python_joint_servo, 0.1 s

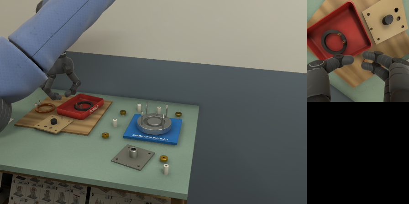R joints -35 136 29 123 -57 22 39, 628 -360 66, -1 0 -100, -43 90 1, 18, tips 0 -21 159, 15 19 160, -15 19 160. Torso joints 494. Base. Camera -599 -509 620, 89 -17 -43, -17 -98 4
arm.servo_j([-0.613, 2.375, 0.502, 2.139, -0.993, 0.392, 0.680])
arm.gripper.move(0.018)
arm.move_thumb(0.000, -0.021, 0.159)
arm.move_index(0.015, 0.019, 0.160)
arm.move_middle(-0.015, 0.019, 0.160)
torso.move(0.494)
base.move(0.000, 0.000, 0.000)

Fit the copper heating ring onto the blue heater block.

arm.servo_j([-0.685, 2.384, 0.611, 2.130, -1.028, 0.376, 1.034])
arm.move_thumb(0.000, -0.022, 0.159)
